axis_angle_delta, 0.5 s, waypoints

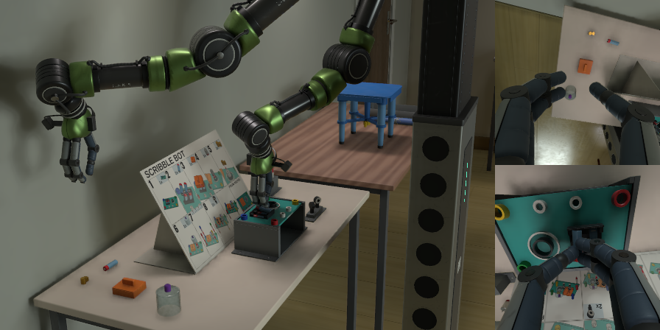R 333 125 884, 0 0 -100, 1 100 0, 0, tips 0 -7 145, 12 6 146, -12 6 147. L 589 550 1075, 0 0 -100, 11 -99 0, 30, tips 0 24 145, 12 -23 147, -12 -23 147. Base. Camera -379 1702 1579, 41 -85 -32, -90 -43 -2

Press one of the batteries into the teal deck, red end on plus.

right position: 0.0 0.0 -1.5; rotation: 0.29 -0.17 0.94 0.6; thumb: 0.0 0.5 -0.3; index: 0.0 -0.4 -0.2; middle: 0.0 -0.5 -0.2
left position: 0.0 0.0 0.0; rotation: 0.13 -0.19 -0.97 0.9; gripper: 3.1; thumb: 0.0 0.0 0.0; index: 0.0 -0.1 0.0; middle: 0.0 -0.1 0.0
base: 0.0 0.0 0.0
